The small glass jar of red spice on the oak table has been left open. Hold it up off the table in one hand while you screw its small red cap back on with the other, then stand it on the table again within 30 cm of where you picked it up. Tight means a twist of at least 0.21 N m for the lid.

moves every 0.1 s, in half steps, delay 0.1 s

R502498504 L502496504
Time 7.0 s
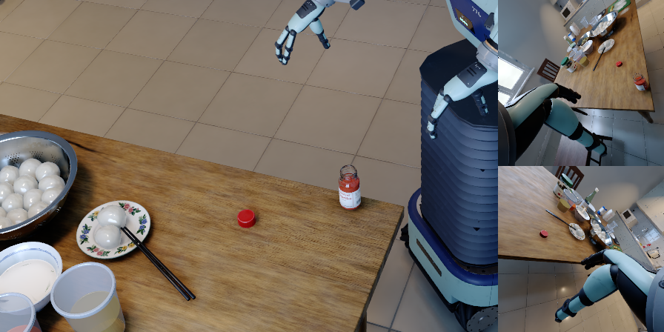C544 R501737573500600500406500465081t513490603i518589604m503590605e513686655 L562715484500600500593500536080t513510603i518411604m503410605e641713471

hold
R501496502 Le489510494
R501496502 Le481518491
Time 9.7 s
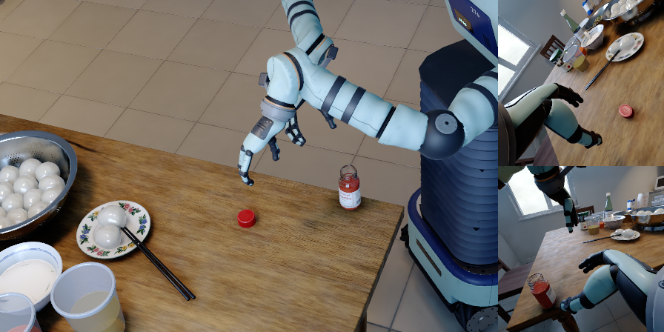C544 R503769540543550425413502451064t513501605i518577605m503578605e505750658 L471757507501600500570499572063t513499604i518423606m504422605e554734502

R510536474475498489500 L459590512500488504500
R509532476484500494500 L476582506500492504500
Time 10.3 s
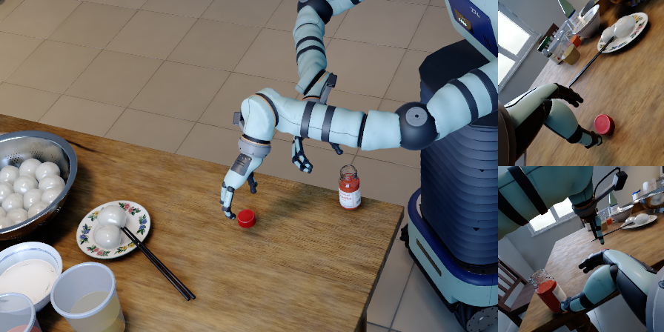C544 R505779533548534419414500449064t513501605i518577605m503578605e510764653 L461781509501600499563500578063t513499604i518423606m504422605e550742513

L504500500
hold
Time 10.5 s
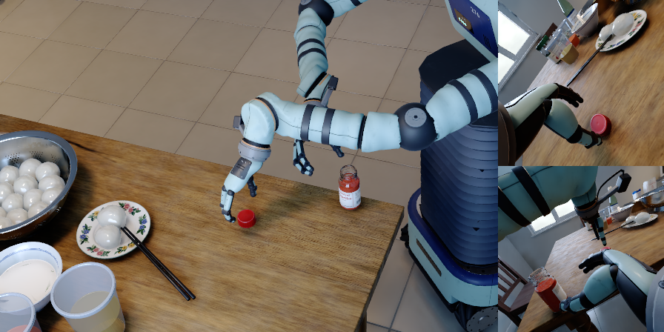C544 R505780533548534419414500449064t513501605i518577605m503578605e510765653 L461782509500600499563500577063t513499604i518423606m504422605e550742513

hold
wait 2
R504494500 L507494501
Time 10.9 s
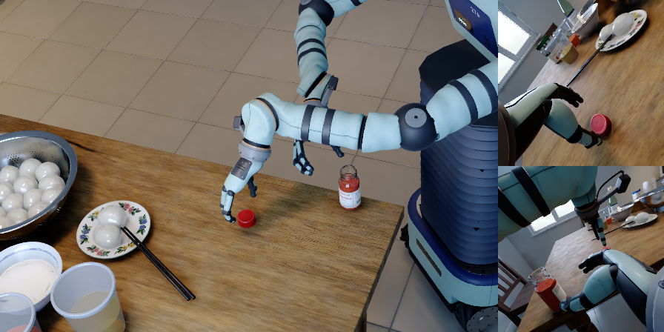C544 R505780533548534419414500449064t513501605i518577605m503578605e510765653 L461782509500600499563500577063t513499604i518423606m504422605e550742513

hold
hold
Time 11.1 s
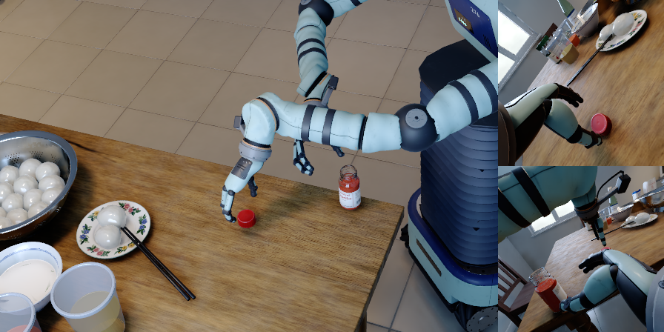C544 R506779533548534419414500449064t513501605i518577605m503578605e510765653 L461782509500600499563500577063t513499604i518423606m504422605e550742512

R524502470t500501500i500499500m500499500e516526467 L508518503t500498500m500501500
R545508440498498501500t500505500i500495500m500495500e531546438 L511538504t500494500i500504500m500505500
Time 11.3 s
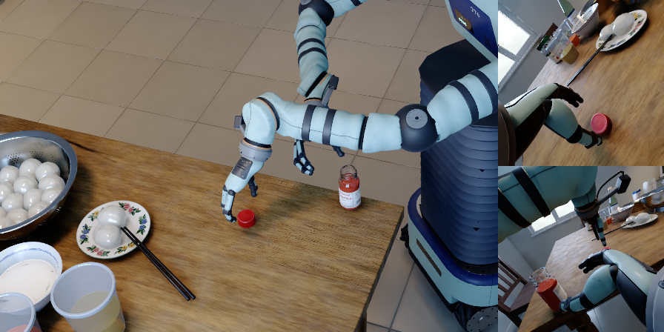C544 R507780530548534419414500449064t513501605i518577605m503578605e512767651 L462784509500600499563500577063t513499604i518423606m504422605e551743512

R546512437 L508538503
R537514450500500500500t500505500i500495500m500495500 L505530502503500501500t500495500i500504500m500505500
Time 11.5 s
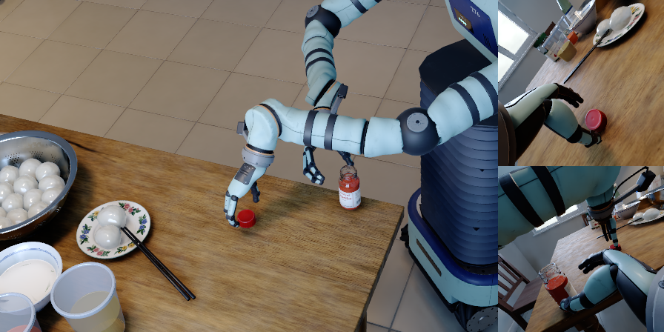C544 R512781523549534419414500448057t513504605i518573605m503574605e515772644 L462789509500600500563500577056t513495604i518426605m504426605e551745512

R526512464t500505500i500495500m500495500e526524460 L505520502t500495500i500504500m500505500
R518506477i500495500m500495500e524524470 L504514505t500495500i500504500m500505500
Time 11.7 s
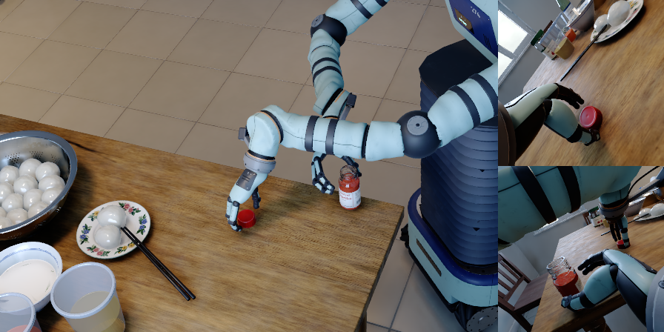C544 R515783518549534420414500448052t513507605i518571605m503572605e518774639 L462791509500600500563500577051t513492604i518428605m504428605e552747512

R510500489t500504500i500495500m500495500 Lt500495500i500504500m500505500
R505498498t500504500i500495500m500495500 Lt500495500i500505500m500505500
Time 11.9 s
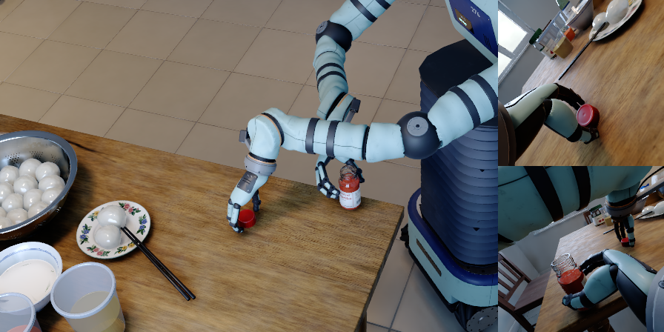C544 R516784517549534420414500448046t513509605i518568605m504569605e520776637 L462793510500600500563500577045t513489604i518430605m504432605e552747512

Rt500504500i500495500m500495500 Lt500496500i500505500m500505500
Rt500504500i500495500m500495500 Lt500496500i500505500m500505500
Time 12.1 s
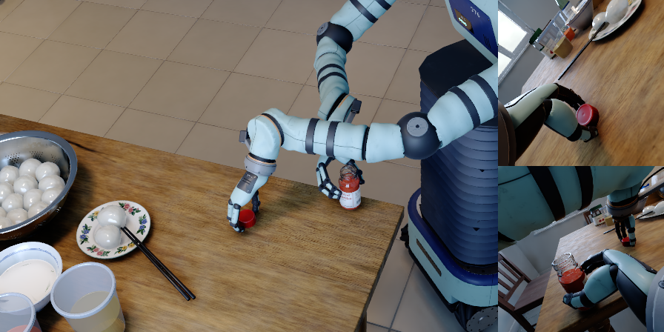C544 R516784517548534419414500448041t513511605i518565605m504566605e520776637 L462793510500600500563500577040t513487604i518433606m504435605e552747512

Rt500504500i500495500m500495500 Lt500496500i500505500m500505500
Ri500498500m500499500 Lt500496500i500505500m500505500
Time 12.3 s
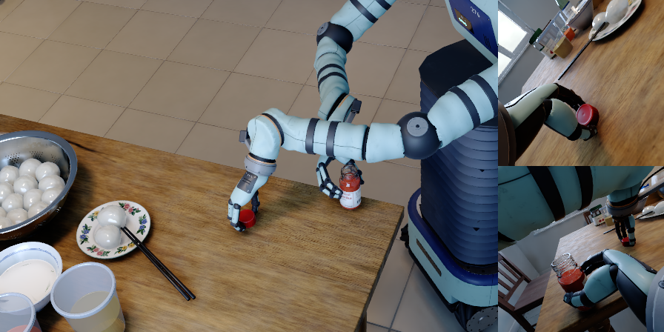C544 R516784517548534419414500448039t513512605i518563606m504564606e520776637 L462793510500600500563500577036t513485604i518436606m504437605e552747512

Rt501512498i500493499m500497499 L504496500t500501500i500501500m500505500
Rt501521496i500488497m500495498 Lt500493499i500505499m500502499
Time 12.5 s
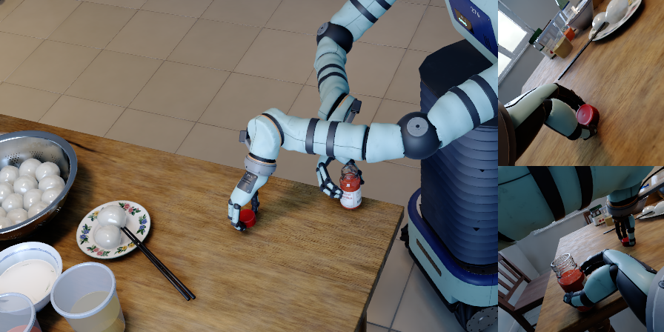C544 R516784517548534419414500448038t513513605i518563606m504564606e520776637 L462793510500600500563500577034t513485605i518437606m504439606e552747512

Rt501522495i499486497m500493498 Lt501484497i500510498m500503498
Rt501523495i499484496m500491498 Lt502476494i500513497m500505498
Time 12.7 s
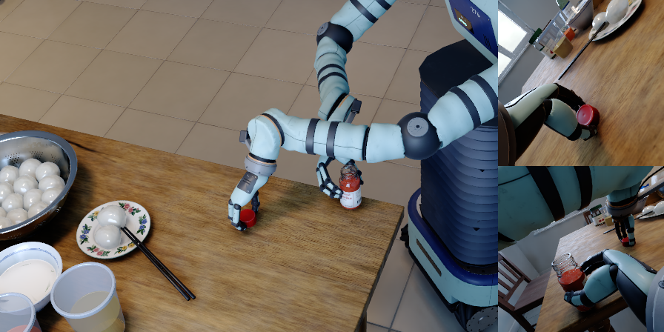C544 R516784517548534419414500448036t513514604i518562605m503563605e520776637 L462793509500600500563500577033t513484604i518438605m504439605e552747512

Lt502478494m500506498
Lt502478494i499515496m500508498
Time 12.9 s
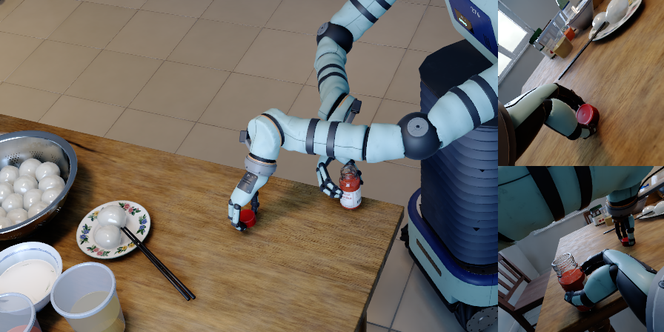C544 R516784517548534419414500448036t513514604i517562605m503563605e520776637 L462793509500600500563500577031t513483604i518438605m503439605e552747512

hold
hold
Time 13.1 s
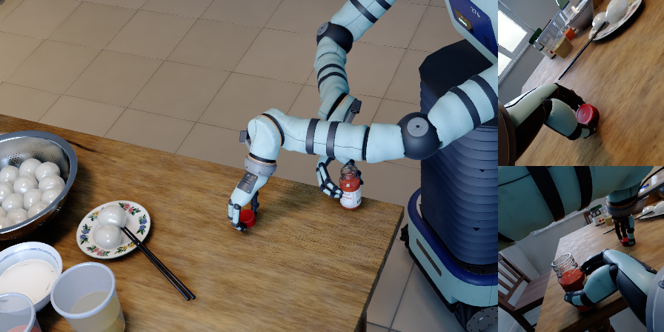C544 R516784517548534419414500448036t513514605i517562605m503563605e520776637 L462793509500600500563500577031t513483604i518438605m503439605e552747512

hold
R503492501 L508474503
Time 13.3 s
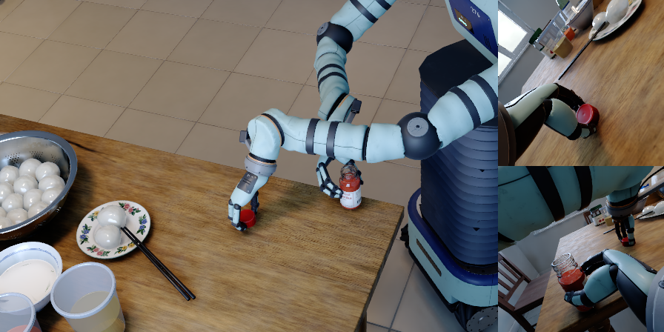C544 R516784517548534419414500448036t513514605i517562605m503563605e520776637 L462793509500600500563500577031t513483604i518438605m503440605e552747512

R503484501 L515446504
R501474502 L521420504497500503500e507474473
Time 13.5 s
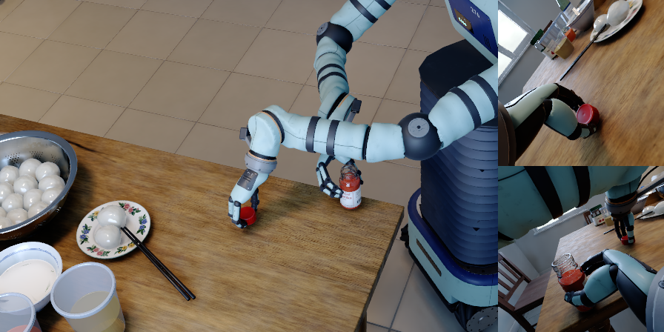C544 R516783517548534419414500448036t512514605i517562605m503563605e520776637 L463789510500600500563500577031t513483604i518438605m503440605e552747511

R501470502500502500500 L527400505496500506500e510466469
R498470501 L531392506494500507500e509468472
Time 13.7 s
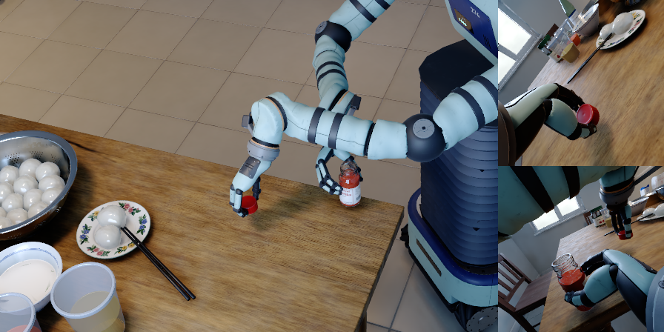C544 R516780517548534419414500449036t512514605i517562605m503563605e519775637 L465780510498600499563502577031t513483604i518438605m503440605e553745508

R496470502 L534392507495500509500e510468474
R495470502 L539396509495500509500
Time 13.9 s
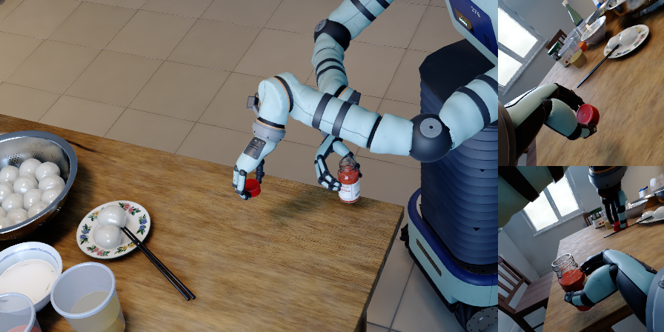C544 R515777517548534419414500449036t512514605i517562605m503563605e518773637 L469765511493600497563507577031t513483604i518438605m503440605e555739502

R492470501500502500500 L546396510495500509500
R489474500 L558404511495500509500
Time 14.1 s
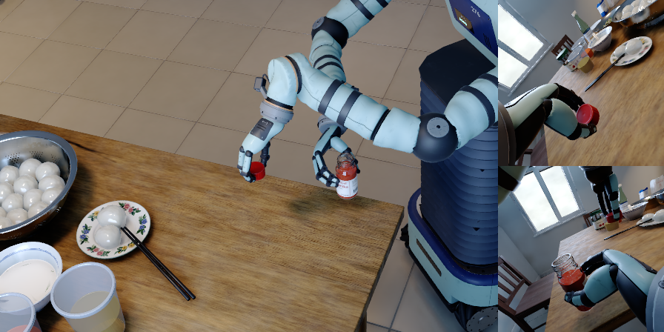C544 R514774517547534419414500450036t512514605i517562605m503563605e517771637 L474754511489599495563511577031t513483604i518438605m503440605e557736498

R487474501 L572418513493500510500
R485476500498502501500 L590446514493500508500
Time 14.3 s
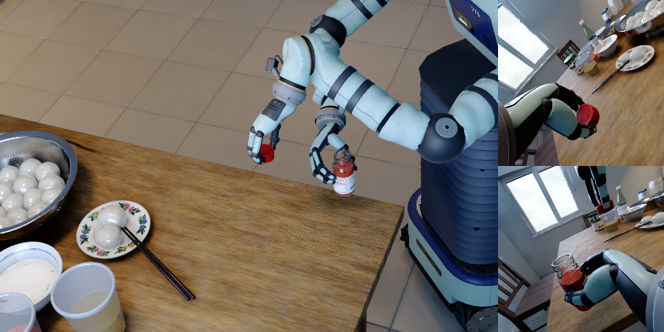C544 R513771516547534419413500450036t512514605i517562605m503563605e515769637 L481745513484598492563516576031t513483604i518438605m503440605e560734494

R480478500 L600474516494500507500e548468445
R478482501500502500500 L591496516496500506500e549458449
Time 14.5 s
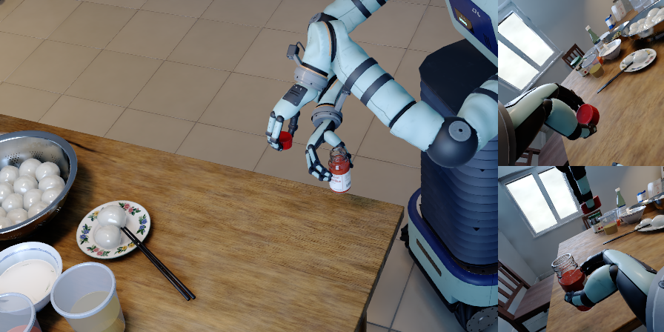C544 R510769516546534418413500451036t512514605i517562605m503563605e514768636 L492742514480598490562520576031t513483604i518438605m503440605e566731488

R478486501 L574512513497498503500e542464461
R476490500 L548522509499498503500e529478476
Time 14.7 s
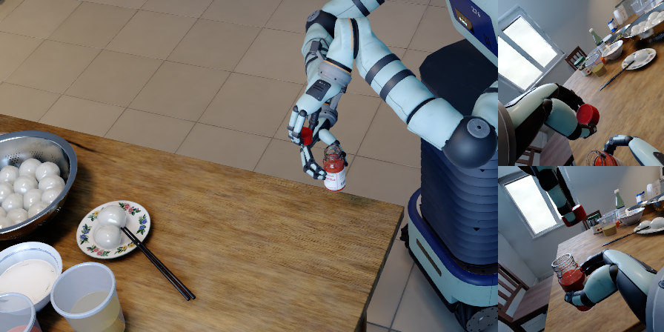C544 R508768516546534418413500451036t512514605i517562605m503563605e513766636 L500744515478597488561523576031t513483604i518438605m503440605e571726483

R475492503500502500500 L527526505498500501500e517498488
R477494502 L511514504
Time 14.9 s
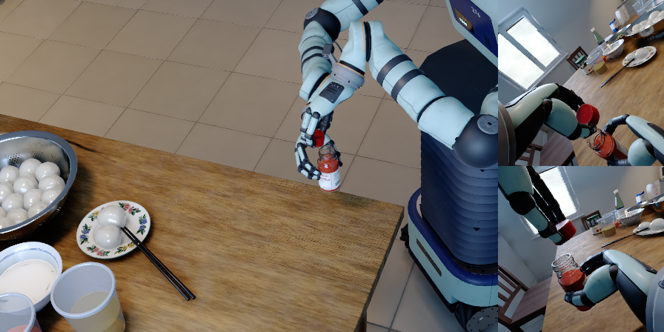C544 R504768516546534418413500452036t512514605i517562605m503563605e512764636 L503747516477596488561525575031t513483604i518438605m503440605e573725481

R483496501 L505502502
R488496503 Lt501478494
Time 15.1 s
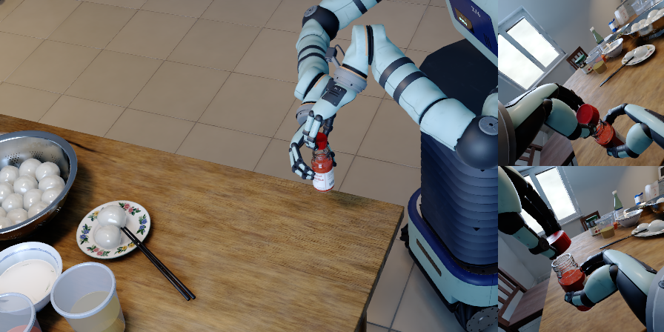C544 R502768516545534418412500452036t512514605i517562605m503563605e512763636 L504748516477597488561524575031t513483604i518438605m503440605e574726481

R493496503
L502496504
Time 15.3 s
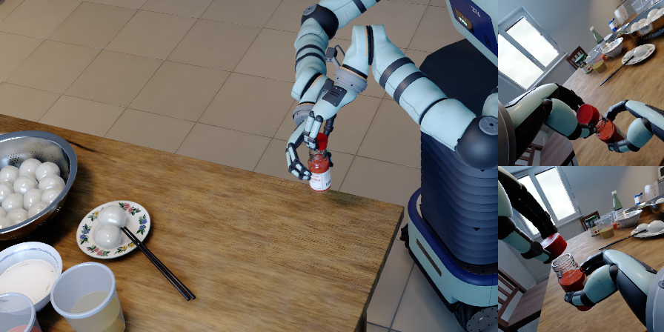C544 R501768516545534418412500452036t512514605i517562605m503563605e511762636 L504748516477597488561524575031t513483604i518438605m503440605e574725481

hold
R503496501
Rt503523495i500486497
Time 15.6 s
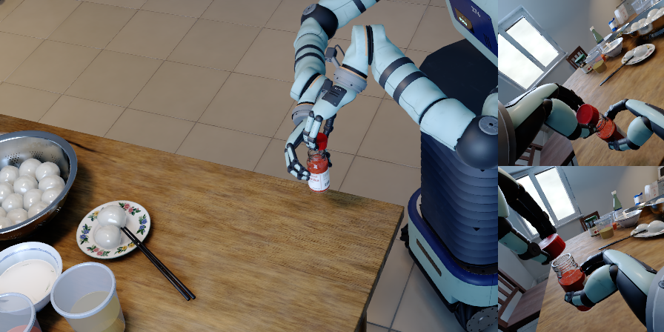C544 R501768516545534418412500452036t512514605i517562605m503563605e511762636 L504748516477597488561524575031t513483604i518438605m503440605e574725481

hold
hold
L502496504
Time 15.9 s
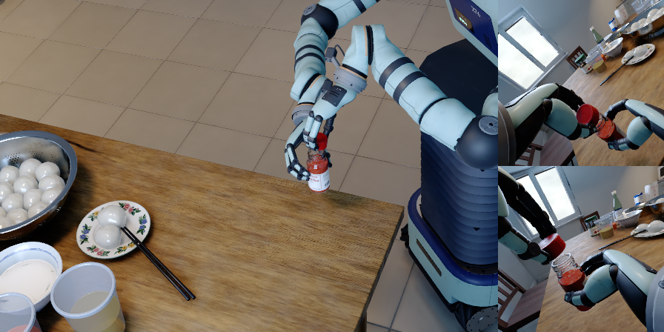C544 R501768516545534418412500452036t513514605i518562605m503563605e511762636 L504748516477597488561524575031t513483604i518438605m503440605e574725481

R503494503 L500496504
hold
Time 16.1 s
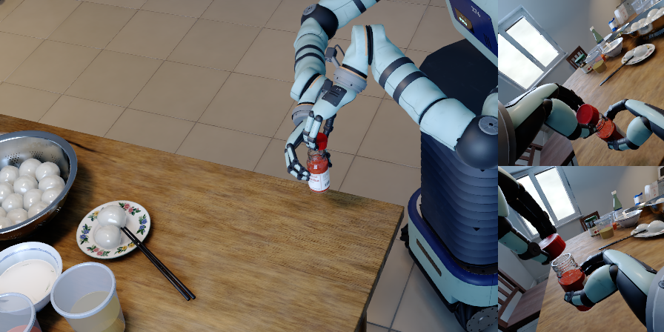C544 R501768516545534418412500452036t513514605i518562605m503563605e511762636 L503748516477597488561524575031t513483604i518438605m503440605e573725482

hold
hold
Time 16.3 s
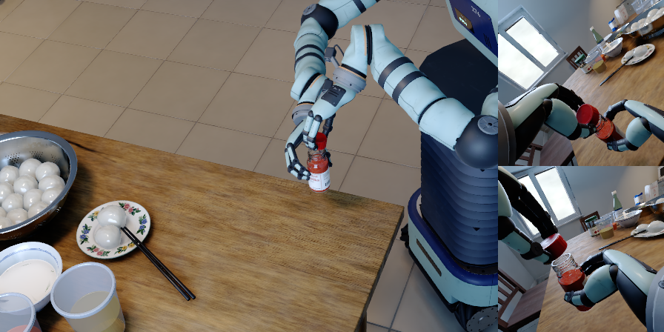C544 R501767516545534418412500452036t513514605i518562605m503563605e511762636 L503748516477597488561524575031t513483604i518438605m503440605e573725482

L503498503
L505502502501500502500
L505506502
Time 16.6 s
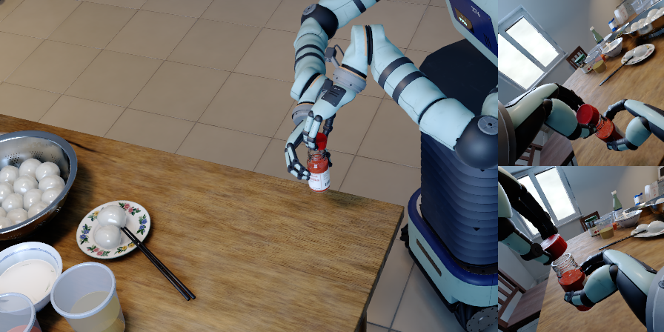C544 R501767516545534418412500452036t513514605i518562605m503563605e511762636 L504748516477597488561524575031t513483604i518438605m503440605e574726481

L505506502499498503500
L505506502
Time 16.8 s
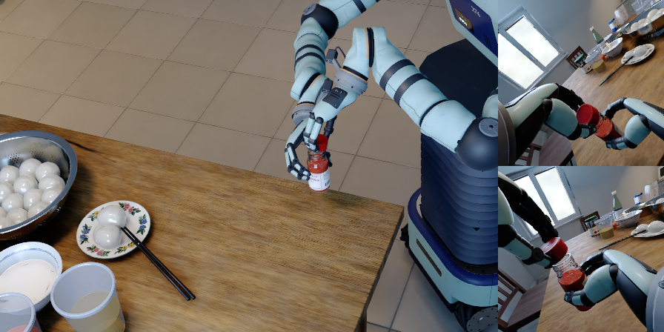C544 R501767516545534418412500452036t513514605i518562605m503563605e511762636 L504750516476596488560525576031t513483604i518438605m503440605e574727481

L503508503
L501508502
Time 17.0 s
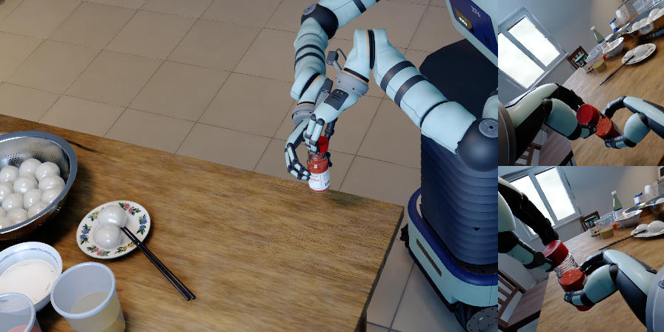C544 R501767516545534418412500452036t513514605i518562605m503563605e511762636 L504751516476596487560525576031t513483604i518438605m503440605e574727481

L498504501
L496498500
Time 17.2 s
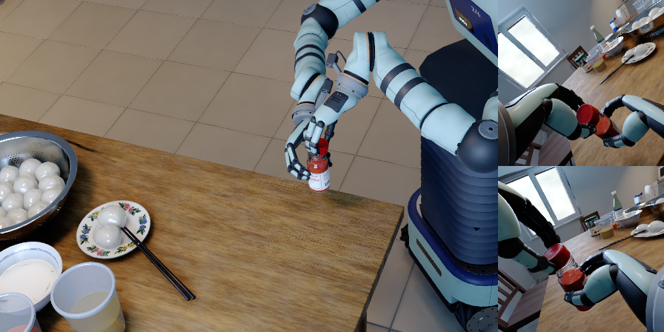C544 R501767516545534418412500452036t513514605i518562605m503563605e511762636 L504752516476596487560525576031t513483604i518438605m503440605e574728481

L495496498503500497500
L495498498505500491500
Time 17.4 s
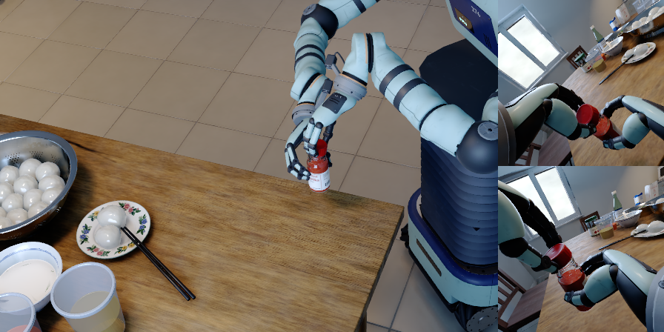C544 R501767516545534418412500452036t513514605i518562605m503563605e511762636 L503752515477597488560523576031t513483604i518438605m503440605e574728481

L496500500510500482500
R503496503 L496502500513500476500
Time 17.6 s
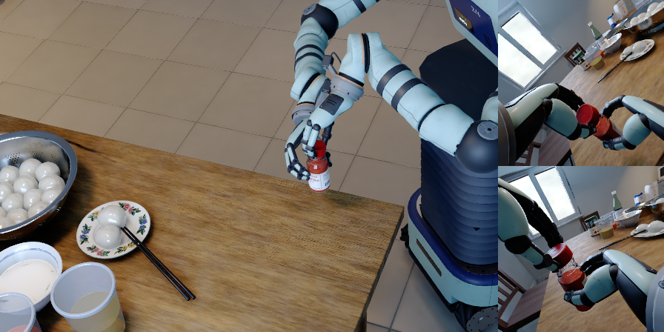C544 R501768516545534418412500452036t514514605i518562605m503563605e511762636 L502752515484598492562517577031t512483604i518438605m503440605e573728482

L498502501513500476500
L500504500511500480500
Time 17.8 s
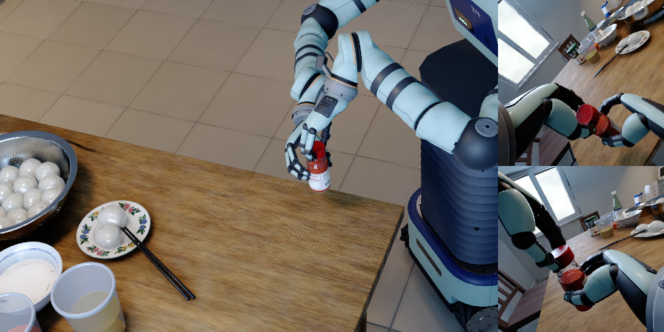C544 R501768516545534418412500452036t513514605i518562605m503563605e511762636 L502753515493600497563506578031t512483604i518438605m503440605e572726483

L501504502506500489500
L503504503
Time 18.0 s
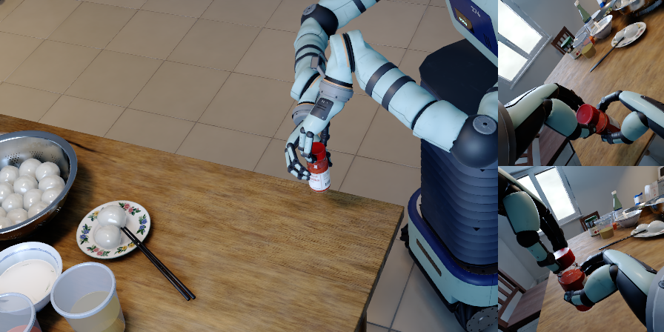C544 R501768516545534418412500452036t513514605i518562605m503563605e511762636 L502754515498600500563502578031t512483604i518438605m503440605e572726483

hold
L503498503
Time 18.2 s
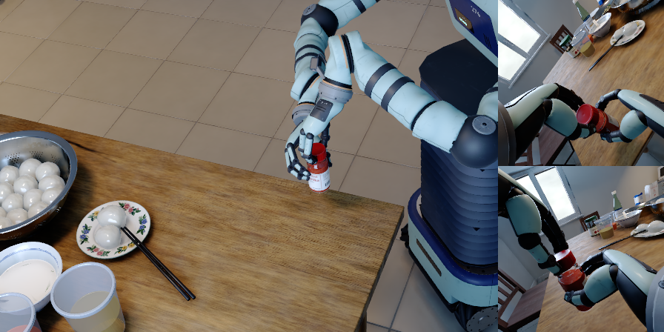C544 R501768516545534418412500452036t513514605i518562605m503563605e511762636 L502755515498600500563501578031t512483604i518438605m503440605e571726483

hold
hold
Rt503527493i500483495m501490497 L501498502500528500500t501475492i499517496m501508498
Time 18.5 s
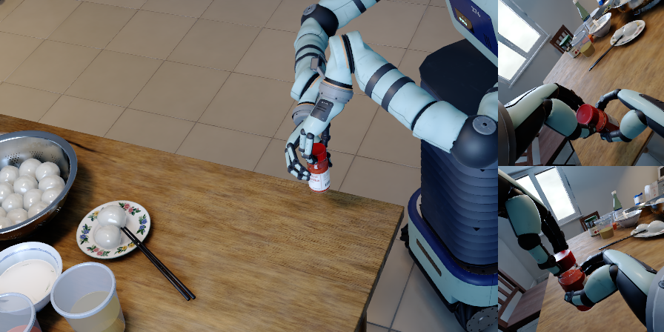C544 R501768516545534418412500452036t513514605i518562605m503563605e511762636 L502755515498600500563501578031t512483604i518438605m503440605e571726483

Rt503531490i499480494m501489496 L501500502499558498500t502470490i499520494m501510497e522568486
Ri499479494 L503502501497580499500t502470489
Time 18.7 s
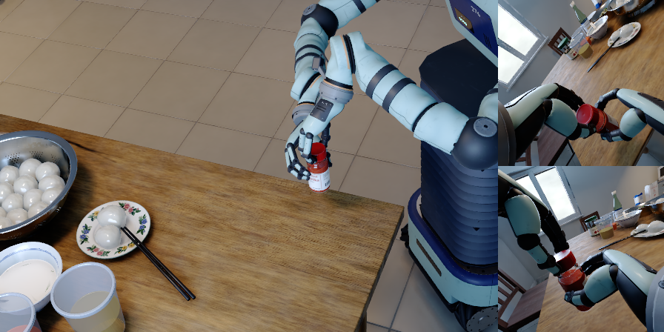C544 R501768516545534418412500452036t513514605i518562605m504563605e511762636 L502755515499600500574501567031t513483604i517438605m503440605e574733481

Rt503532490m500489497 L503502501497596499500i500521494
L503500501500604500500
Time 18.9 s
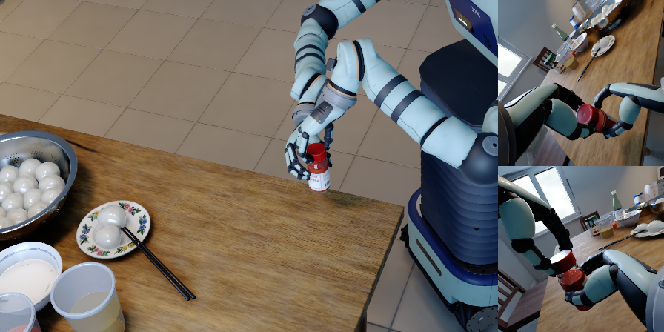C544 R501768516545534418412500452036t512514605i517562605m504563605e511762636 L502755515500600500592500540031t513482604i517438605m504440605e578740479

L501500502500606500500e519556503
L499500503497606499500
